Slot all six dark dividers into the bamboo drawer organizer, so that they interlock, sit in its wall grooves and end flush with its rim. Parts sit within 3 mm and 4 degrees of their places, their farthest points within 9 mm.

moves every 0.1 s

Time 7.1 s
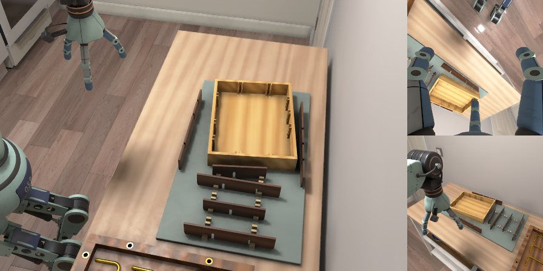C547 R431675476501600500496500600142t500418647i571541647m429541647e345628476

hold
R500498500
R500493500e499494500
R500487500e499486500
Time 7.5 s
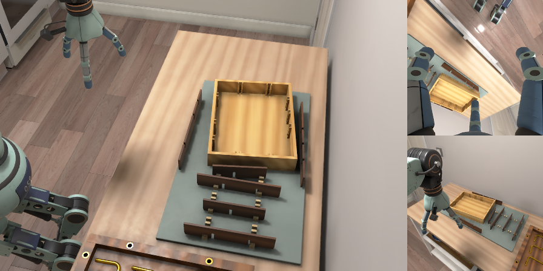C547 R431672476501600500496500600142t500418647i571541647m429541647e345627476

R500481500e499481500
R500477500e500480500
R500474500e501480500
R501474500e501480500
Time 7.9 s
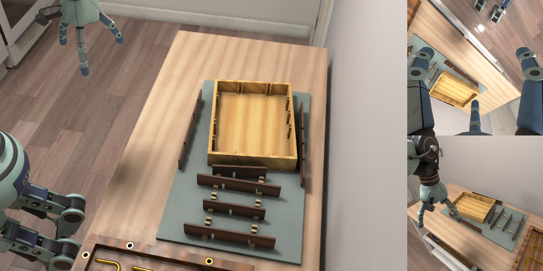C547 R431662476501600500496500600142t500418647i571541647m429541647e345618476

R501478500e501480500
R501480500e500480500
R500479500e499479500
R500479500e499478500
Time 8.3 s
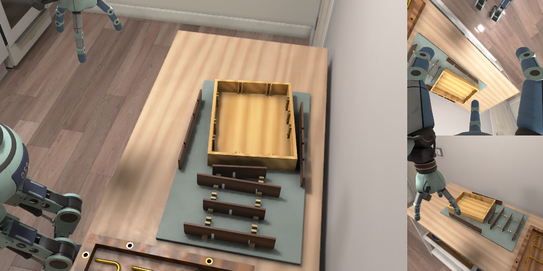C547 R431652476501600500496500600142t500418647i571541647m429541647e346609476

R500478500e499477500
R501478500e499477500
R500477500500500499500e499476500
R500479500e498477500
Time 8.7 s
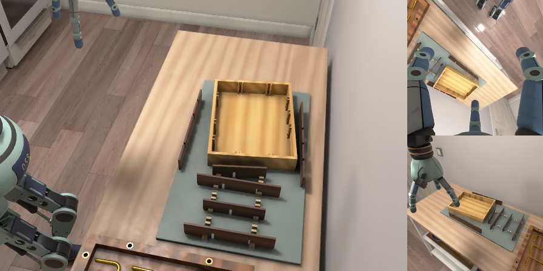C547 R431643476502600500496500600142t500418647i571541647m429541647e345599476

R500480500e499477500
R500481500e500477500
R500486500e499477500
R500493500500500501500e500482500
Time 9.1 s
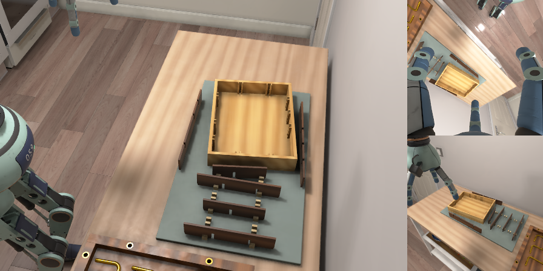C547 R431635476502600500496500600142t500418647i571541647m429541647e345590476

Re501491500
hold
hold
hold
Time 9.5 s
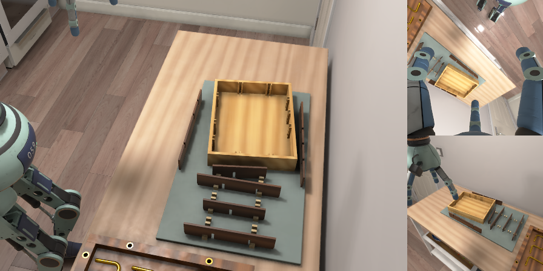C547 R430636476501600500496500600142t500418647i571541647m429541647e345587476

hold
R502500500 B501500499
B508500495
B521499487
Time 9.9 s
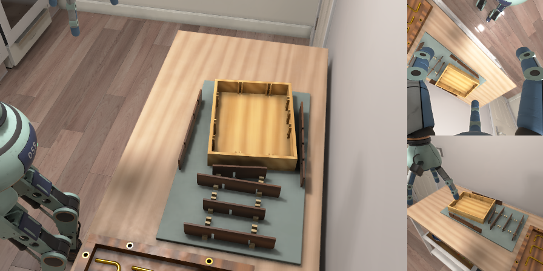C547 R432635475501600500497500600142t500418647i571541647m429541647e346587476

B535498477
B546497470
B555496465
B561495461
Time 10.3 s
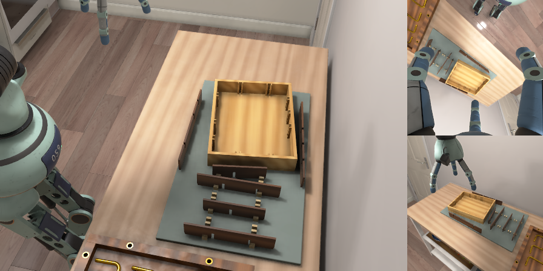C547 R453636466501600500506500600142t500418647i571541647m429541647e364587475

B561495460
B559495461
B555496464
B547497469
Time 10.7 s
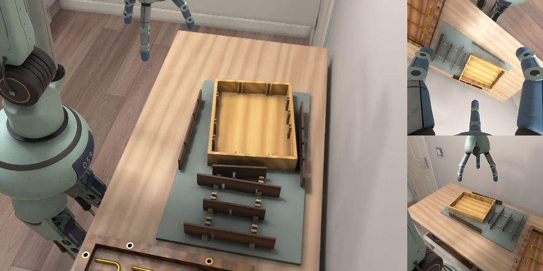C547 R477636452501600500517500598142t500418647i571541647m429541647e390587471

B536498476
B522499485
B509499494
hold
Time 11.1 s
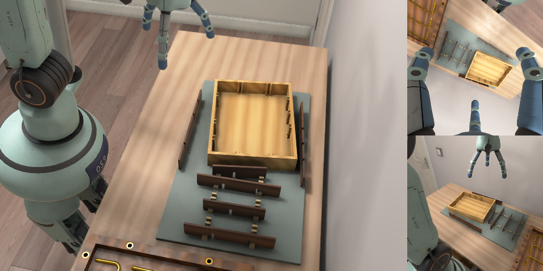C547 R485636447501600500521500598142t500418647i571541647m429541647e401587469

hold
hold
hold
hold
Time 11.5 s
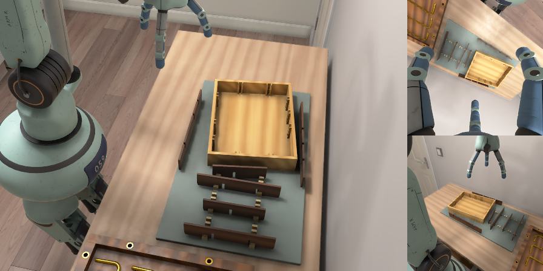C547 R484636447501600500521500598142t500418647i571541647m429541647e400587469

hold
hold
R503502500t500512500i490494500m510494500
R507506500
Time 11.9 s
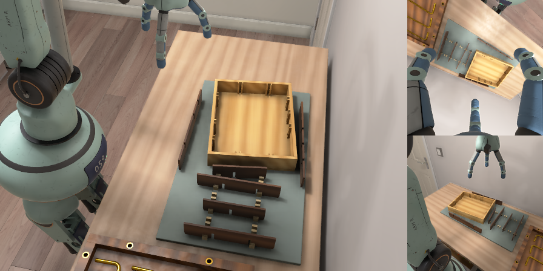C547 R485636447501600500521500598133t500425647i565537647m435537647e401587469

R512511500500501500500t500510499i491495499m509495499
R516515500500503500500t500507499i491495499m509495499
R521520499500507500500t500506500i490495500m510495500
R526525499500510500500t500505500i490494500m510494500
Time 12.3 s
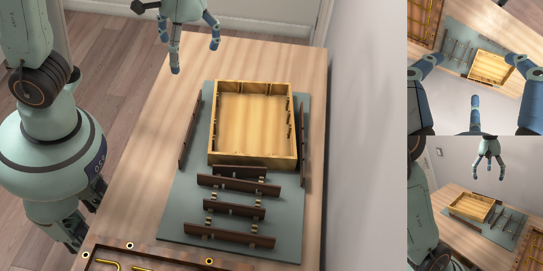C547 R492644447501600500528500596109t500435647i553531647m447531647e407588467

R528526499500512500500t500506500i489494500m511494500
R528526500500513500500t500507500i490494500m510494500
R528527500500514499500t500508500i490494500m510494500
R529528500500514499500t500508500i490494500m510494500
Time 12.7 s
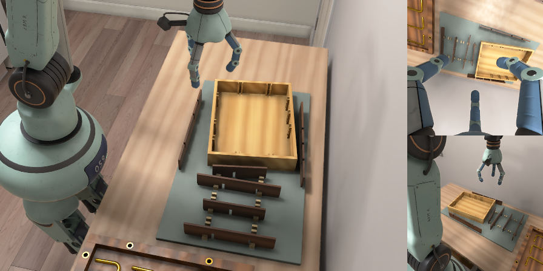C547 R505656447500600500547500588084t500444647i541524647m459524647e418590465

R529527499500514500500t500509500i490494500m510494500
R529527499500514500500t500509500i490494500m510494500
R529527499500514499500t500511500i490494500m510494500
R528527500500514499500t500512500i490494500m510494500
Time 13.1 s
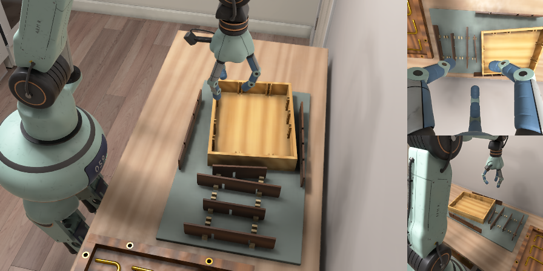C547 R518667446500600500564500577058t500456647i529517647m471517647e431594463

R528527500500514499500t500512500i496497500m505497500
R529528499500514500500t500512500i496498500m504498500
R529527499500514500500t500503500i495498499m504498499
R529527499499514499500t500512496i482490492m518490492
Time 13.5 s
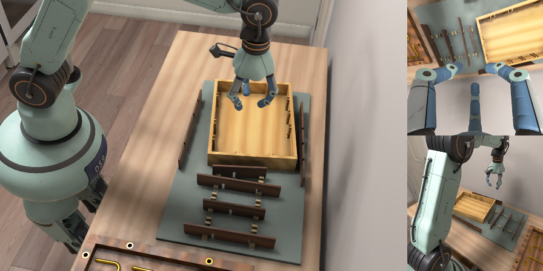C547 R530679446500600500579500561040t500468646i523513646m477513646e444600461

R529528500499514499500t500504499i496498499m504498499
R529528500500514499500t500513496i488493494m513493494
R529527499500514499500t500499502i509505504m491505504
R528526499500514500500
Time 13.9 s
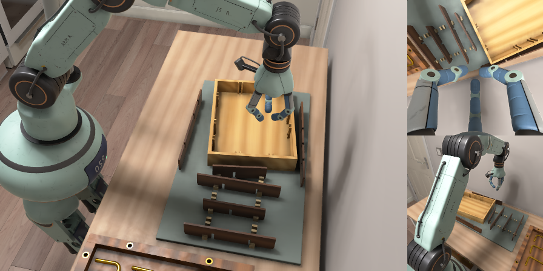C547 R543691446500600500590500543025t500476645i517510644m484510644e457609459

R529527499500514500500
R529528499500514499500
R528527500500514499500
R528527500500514499500
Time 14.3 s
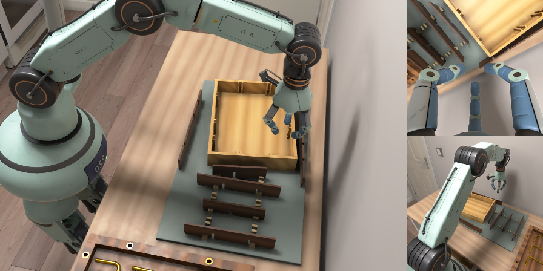C547 R555703446500600500597500523038t500473646i523514647m477514647e470622458

R529528500500514499500
R529529499500514500500
R527529499500513500500
R524531499500513499500
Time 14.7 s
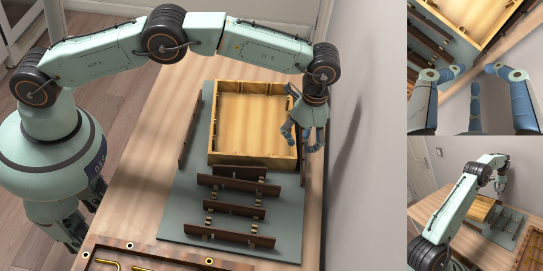C547 R567716445499600500600501502038t500473646i523514647m477514647e481640457

R518532499500513499500
R511533500500511499500
R506531500500508499500
R502526500500504499500
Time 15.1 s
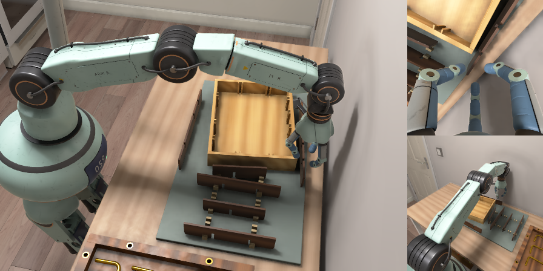C547 R572729445500600500599500488038t500473646i523514647m477514647e486653457

R500518500500502500500
R500511500
R500505500
hold
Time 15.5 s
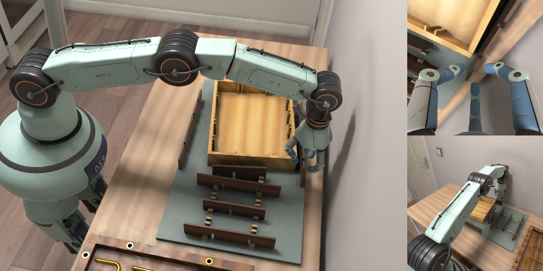C547 R572734445500600500599500487038t500473646i523514647m477514647e487656457

hold
hold
R502505499t500505500i496497500m504497500
R503511498
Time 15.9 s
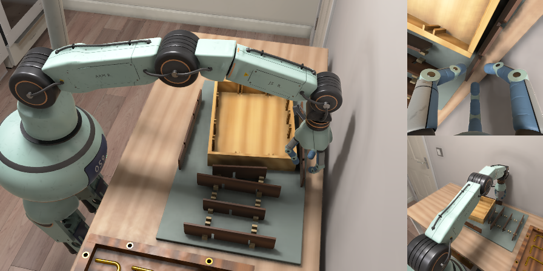C547 R572735445500600500599500487034t500475646i522512647m478512647e487656457

R502517499t500505500i495497500m505497500
R501519500t500505500i495498500m505498500
R500518500t500505500i495498500m505498500
R500515500t500505500i495497500m505497500
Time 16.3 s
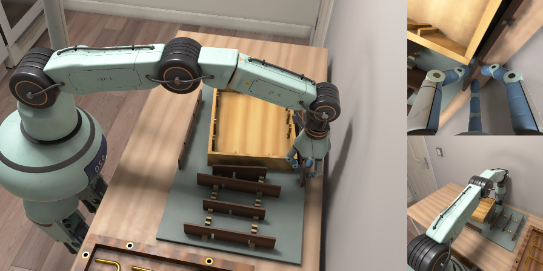C547 R572742445500600500599500487021t500482646i516510647m484510647e488661456

R500508500t500505500i495497500m505497500
R499503500t500505500i495497500m505497500
Rt500505500i495497500m505497500
Rt500505500i495497500m505497500
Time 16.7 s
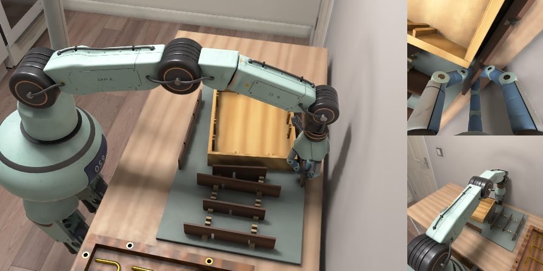C547 R572744445500600500599500487010t500487647i511507647m489507647e488662456

Rt500499500i495497500m505497500
R499500500t500499499i499499499m506496499
Rt500503499i497498498m503498498
R500500500t500516493i483490489m516490488
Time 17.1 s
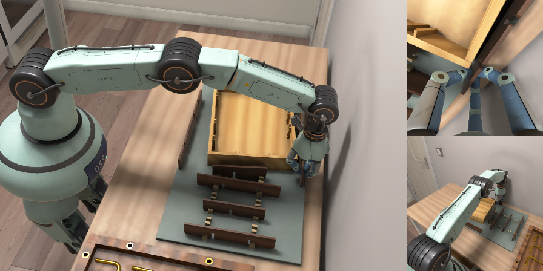C547 R572744445500600500599500487006t500486647i509505647m492505647e488661456

Rt500526485i471483476m529483475
Rt500532477i465479464m535478463
R500499500i467479466m534479465
R500494500501500499500
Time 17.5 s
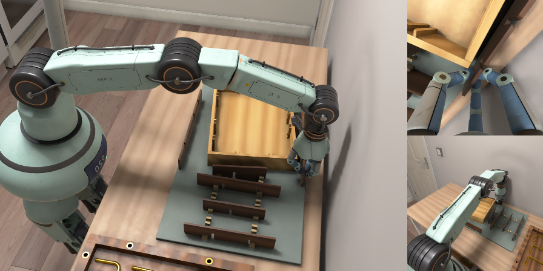C547 R572744445500600500599500487000t500490646i505505645m495505646e488661456

R500488500502500499500t500530479
R500480499505500499500m533478466
R500475499507500500500
R500477500506500500500
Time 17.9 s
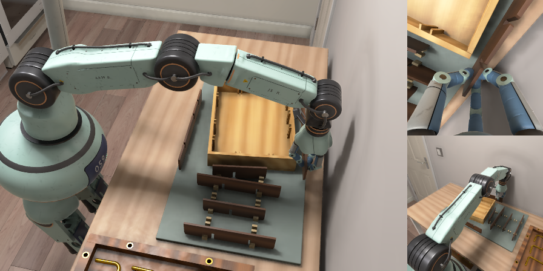C547 R572735445501600508599500487000t500490646i505505645m495505645e487658454

R500484500
R500492500502500499500
hold
hold
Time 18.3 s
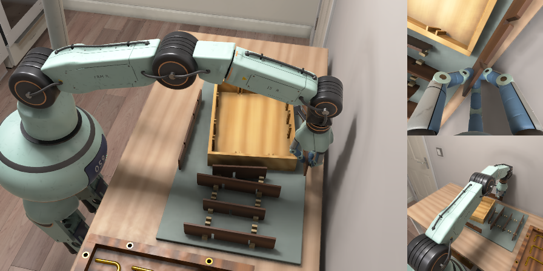C547 R572732445502599510599499487000t500490646i505505645m495505645e486655453

hold
R500492501500499500500
R499485505500497500500
R496482514500487500500
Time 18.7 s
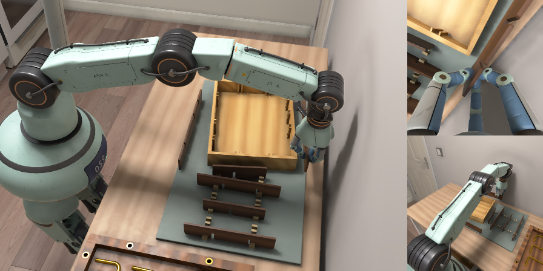C547 R572728446502600510600499491000t500490646i505505645m495505646e486654454

R494484523500476501500
R494489528500469501500
R494494528500466500500
R494498528500465500500
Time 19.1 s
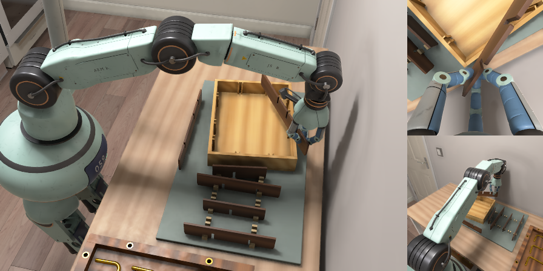C547 R569724458497600508593500537000t500490646i505505645m495505645e485649460

R494499528500464500500
R494499528500464500500
R493499528500464500500
R493500528500465500500
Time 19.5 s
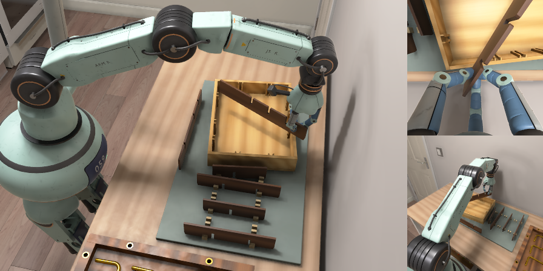C547 R566723470493600505560500580000t500490646i505505645m495505645e485647467

R493500528500465500500
R494500528500465500500
R493500528500464500500
R493500528500464499500
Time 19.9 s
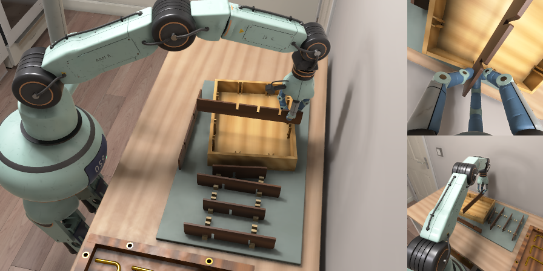C547 R563724482492600500512501599000t500490646i505505645m495505645e483644474

R493499528500465499500
R493499528500464500500
R493500528500465500500
R494500528500464500500
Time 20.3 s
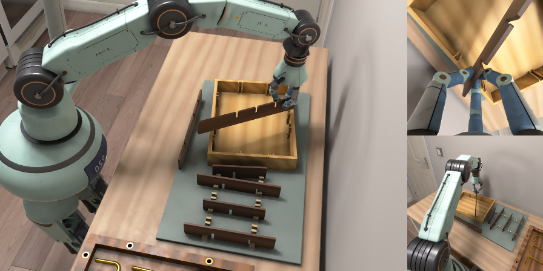C547 R560723494495600496459501591000t500490646i505505645m495505646e481640481

R493500527501464499500
R493500527501465499500
R493499528500464500500
R494500528500464500500
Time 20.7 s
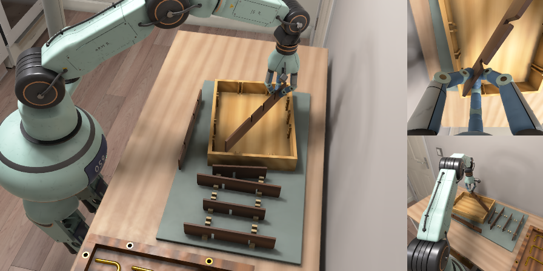C547 R558723506498600494418502557000t500490646i505505645m495505645e479638487

R493501528501465500500
R492502528501467500500
R493503527501471500500
R494506524500480500500
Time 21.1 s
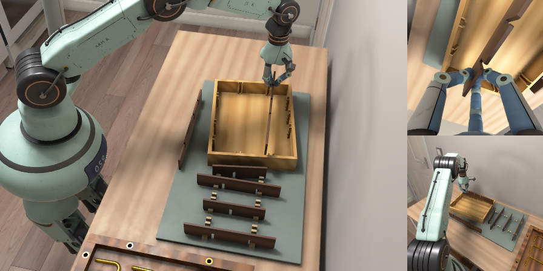C547 R555725518501600495401501514000t500490646i505505645m495505645e476636493

R496508517500490500500
R498506509
hold
hold
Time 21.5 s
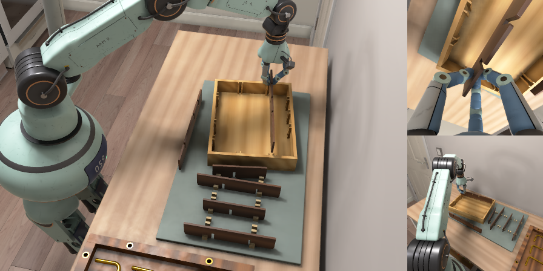C547 R554727522501600495400501509000t500490646i505505645m495505645e476637496

hold
R500499502501500499500
R500499503
R500501502
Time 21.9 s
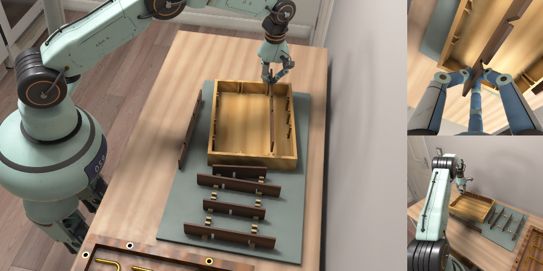C547 R554726523502600496400502509000t500490646i505505645m495505645e476637496

R500504501
R500505500501500500500
R500505500
R500505499
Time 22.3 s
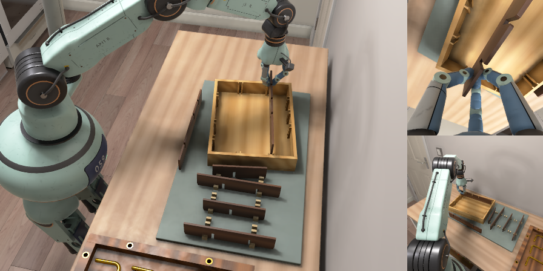C547 R554729523502600497400502509000t500490646i505505645m495505645e476637495

R500505500
hold
hold
hold
R500504500499500500500
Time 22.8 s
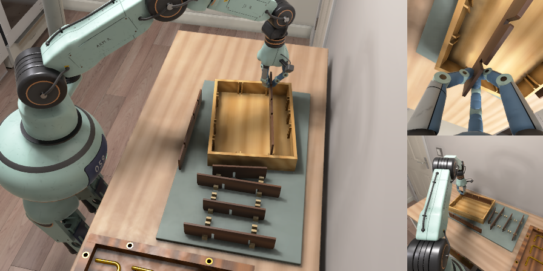C547 R554730523502600497400502509000t500490646i505505645m495505646e476638496

R500508501498500500500
R500510501497500500500
R500510501496500500500
R500508501
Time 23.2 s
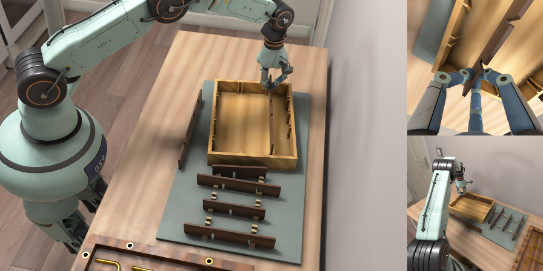C547 R554733523502600493400502509000t500490646i505505645m495505645e477640497

hold
R500502500
hold
Rt500523485i473483476m527483476
R500501500t500508496i490493494m510493494
